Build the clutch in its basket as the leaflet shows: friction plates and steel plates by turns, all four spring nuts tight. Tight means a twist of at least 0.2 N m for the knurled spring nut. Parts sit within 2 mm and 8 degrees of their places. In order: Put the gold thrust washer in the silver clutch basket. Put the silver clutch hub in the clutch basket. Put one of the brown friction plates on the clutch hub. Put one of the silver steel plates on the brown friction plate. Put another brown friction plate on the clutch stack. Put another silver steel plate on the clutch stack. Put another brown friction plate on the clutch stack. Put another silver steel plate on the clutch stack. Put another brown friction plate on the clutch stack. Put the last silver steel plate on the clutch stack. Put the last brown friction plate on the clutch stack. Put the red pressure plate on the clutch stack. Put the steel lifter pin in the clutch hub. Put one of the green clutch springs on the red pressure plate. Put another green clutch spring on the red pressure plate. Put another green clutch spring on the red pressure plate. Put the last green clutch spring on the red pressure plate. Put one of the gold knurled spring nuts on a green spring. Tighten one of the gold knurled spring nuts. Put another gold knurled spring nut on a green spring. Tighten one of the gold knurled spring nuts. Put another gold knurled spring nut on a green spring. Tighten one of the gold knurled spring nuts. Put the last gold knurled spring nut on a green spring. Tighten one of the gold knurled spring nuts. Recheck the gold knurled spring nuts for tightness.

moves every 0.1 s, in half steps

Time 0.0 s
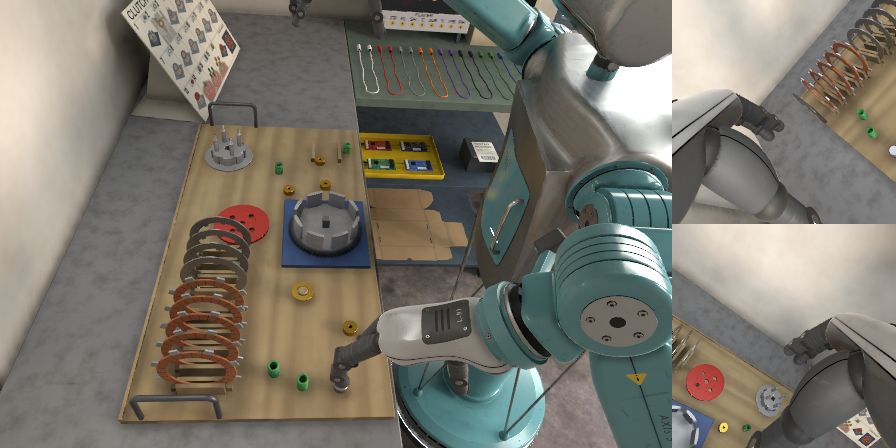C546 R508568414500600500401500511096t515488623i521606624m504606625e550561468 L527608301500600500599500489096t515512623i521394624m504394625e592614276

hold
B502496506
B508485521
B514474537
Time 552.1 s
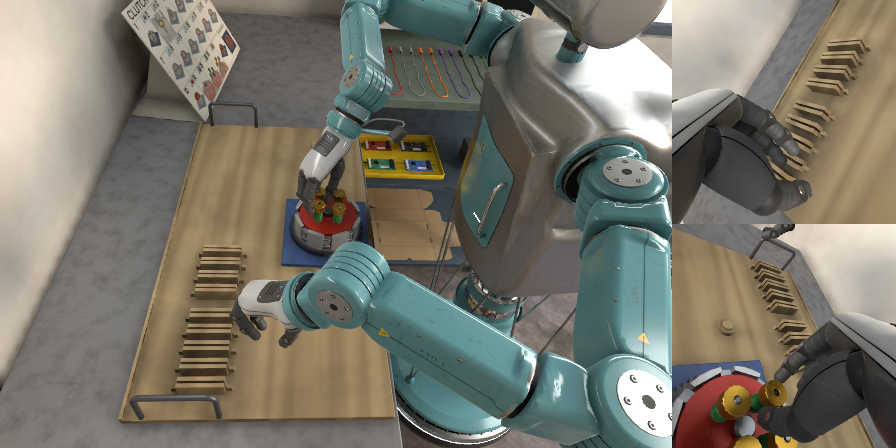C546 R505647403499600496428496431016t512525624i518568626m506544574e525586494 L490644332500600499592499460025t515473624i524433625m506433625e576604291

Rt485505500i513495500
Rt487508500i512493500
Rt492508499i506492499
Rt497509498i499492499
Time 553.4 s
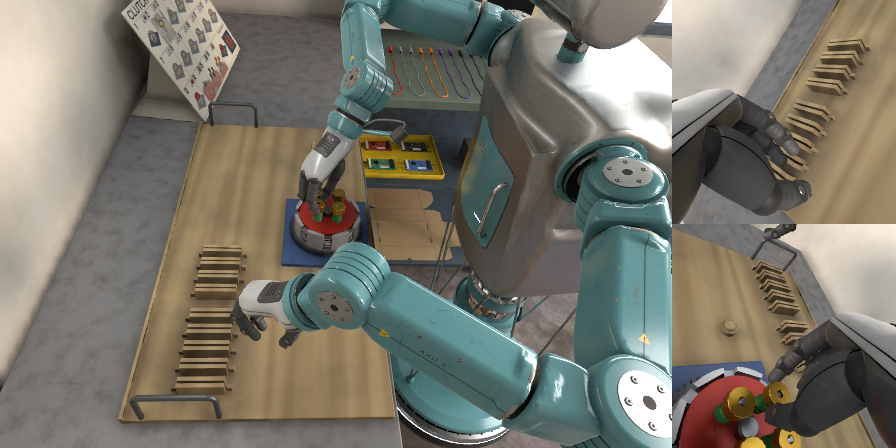C546 R505647403499600496428497430008t509530624i521563626m506544574e525586494 L490644332500600499592499460025t515473624i524433625m506433625e576604291

Rt507506498i495495499
R498498501t503500500i496501500
Rt501498500i498503500
Rt499495500i499505500
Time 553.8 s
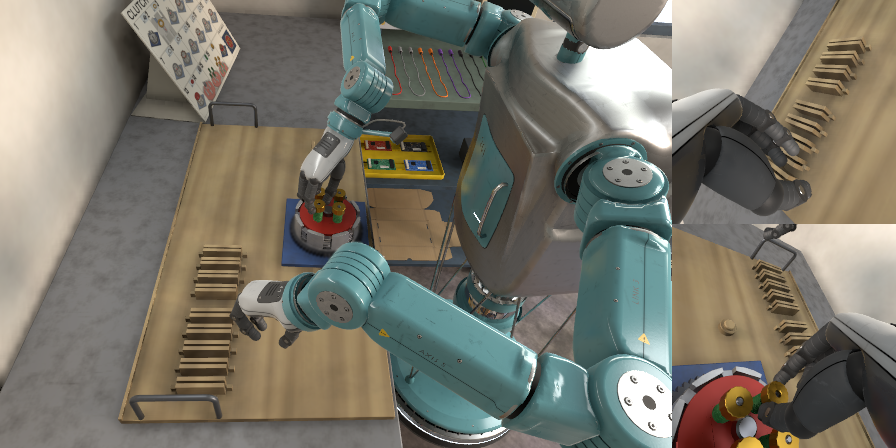C546 R505647403498600497428497430011t515528624i515566626m506544574e525586494 L490644332500600499592499460025t515473624i524433625m506433625e576604291

Rt498496500i502504500
Rt492499500i507501500
Rt487504500i512497500
Rt485507500i513493500
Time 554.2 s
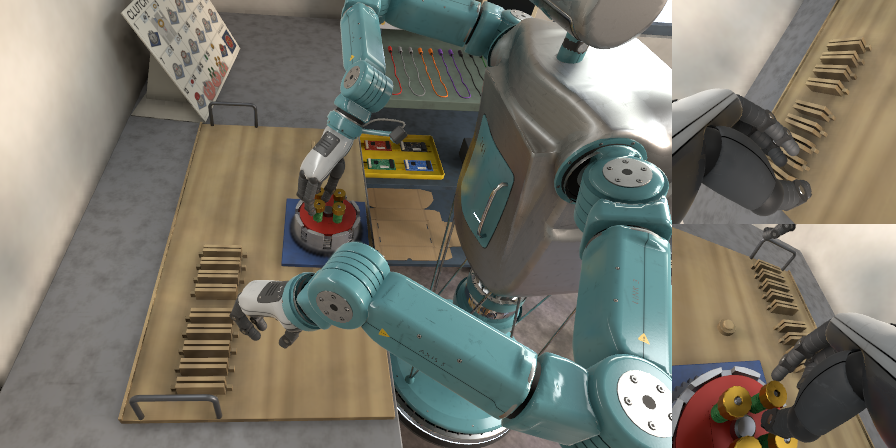C546 R505647403498600497428497430016t510525624i520568626m506544574e525586494 L490644332500600499592499460025t515473624i524433625m506433625e576604291

Rt491508499i509492499
Rt495508499i502492499
Rt500510498i497492499
Rt502509498i495493499
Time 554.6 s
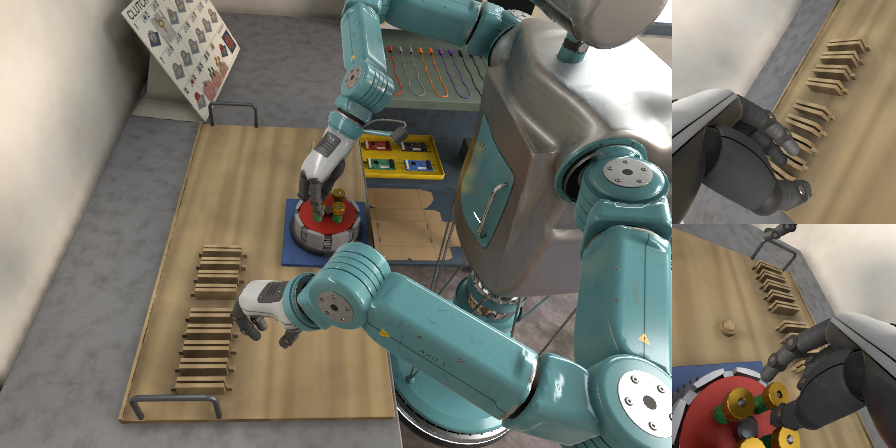C546 R506647403498600497428497431003t503533625i529558625m506544574e525586494 L490644332500600499592499460025t515473624i524433625m506433625e576604291

Rt503506499i496496499
Rt503505499
Rt504504499i496498499
Rt506504499i496499499
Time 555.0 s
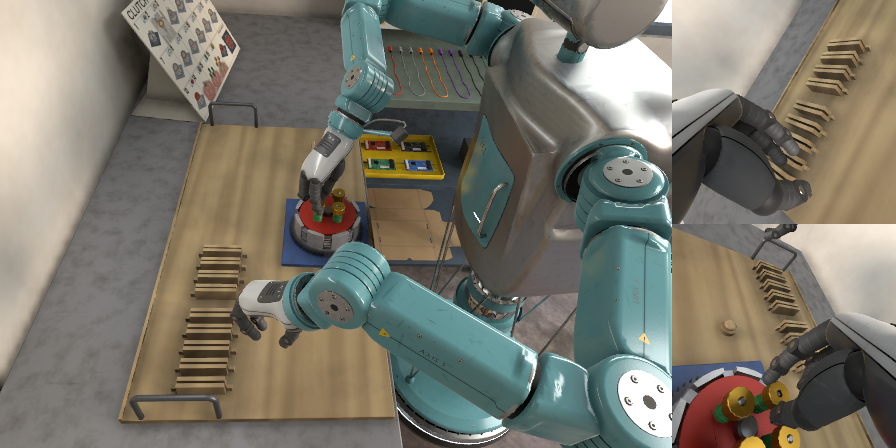C546 R506647403498600497428497430003t504533625i526558626m506544574e525586494 L490644332500600499592499460025t515473624i524433625m506433625e576604291

Rt507503498i494499499
Rt508504498i494499499
Rt508504498i494498499
Rt507505498i494496498
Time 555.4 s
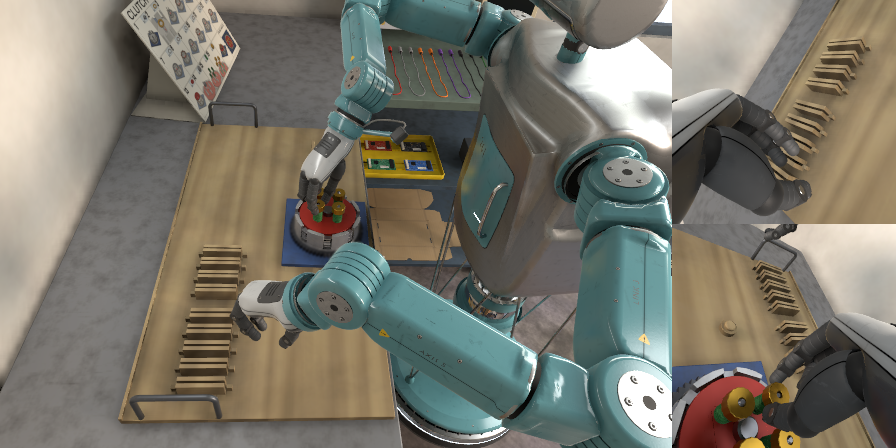C546 R505647403498600497428497430009t512530624i519563626m506544574e525586494 L490644332500600499592499460025t515473624i524433625m506433625e576604291

R497500503t506506498
Rt501499500i497502500
Rt499496500i499505500
Rt498495500i500505500
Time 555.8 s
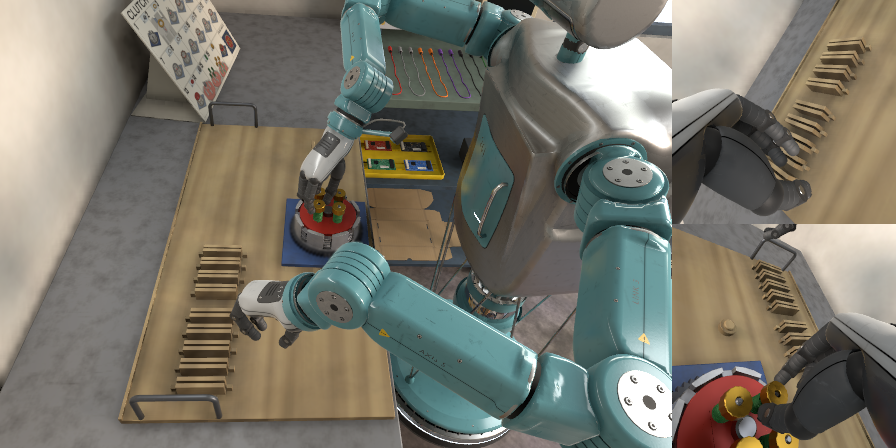C546 R505647403498600497428496430012t515528624i515566626m506544574e525586494 L490644332500600499592499460025t515473624i524433625m506433625e576604291

Rt494497500i505503500
Rt489501500i511499500
Rt486506500i514494500
Rt488508500i511493500
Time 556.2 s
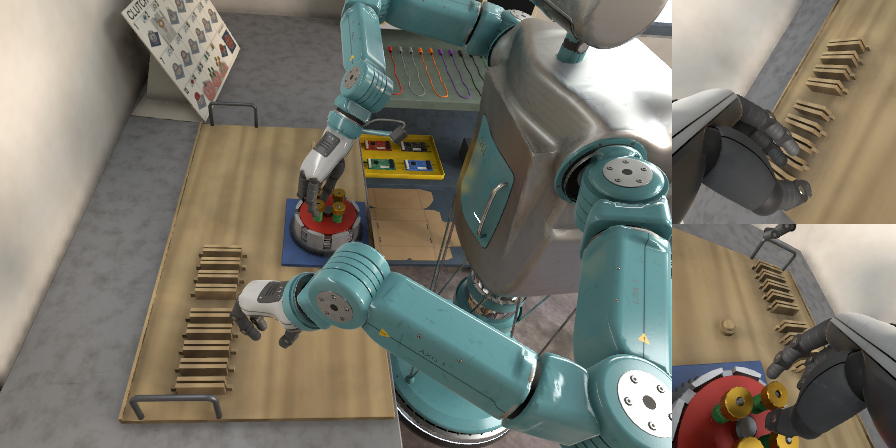C546 R505647403498600497428497430012t504527625i528565626m506544574e525586494 L490644332500600499592499460025t515473624i524433625m506433625e576604291

Rt493508499i504493499
Rt498510498i498492499
Rt501510498i495492499
Rt503507499
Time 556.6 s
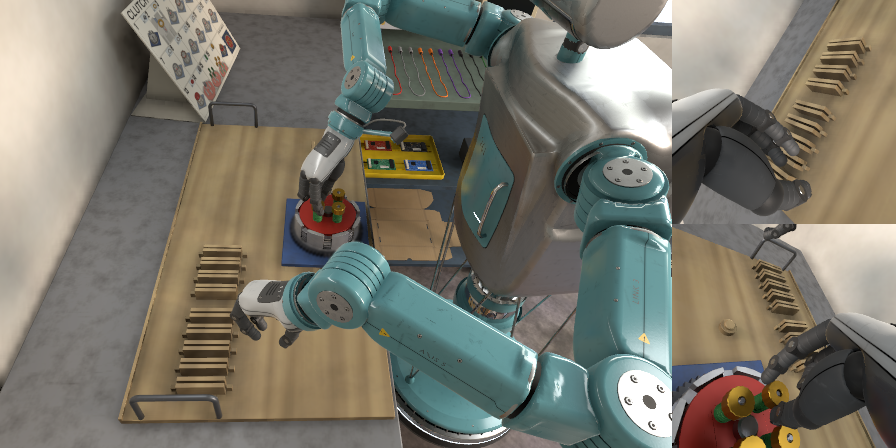C546 R506647403498600497428497431002t503533625i528557626m506544574e525586494 L490644332500600499592499460025t515473624i524433625m506433625e576604291

Ri497497499
Rt504505499i497498499
Rt505504498i496498498
Rt507504498i495499499
Rt508504498i494498499
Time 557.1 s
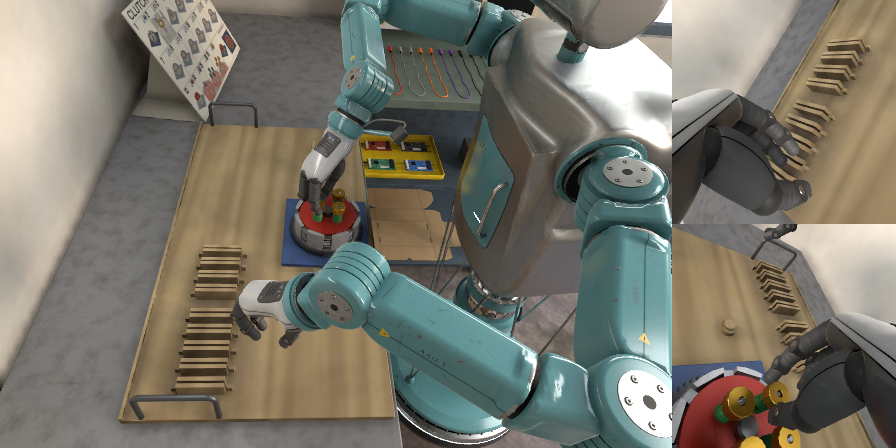C546 R506647403498600497428497430005t506531624i525560626m506544574e525586494 L490644332500600499592499460025t515473624i524433625m506433625e576604291

Rt508504498i494498499
Rt507505498i494497498
Rt506506498i495496498
Rt502499500i496501500
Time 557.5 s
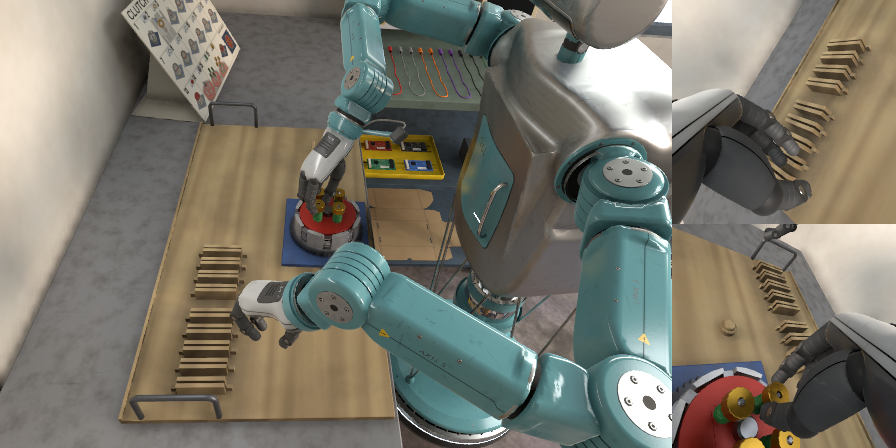C546 R505647403498600497428497430009t513530624i518563626m506544574e525586494 L490644332500600499592499460025t515473624i524433625m506433625e576604291

Rt500497500i498504500
Rt499495500i499505500
Rt496497500i503503500
Rt490500500i508500500
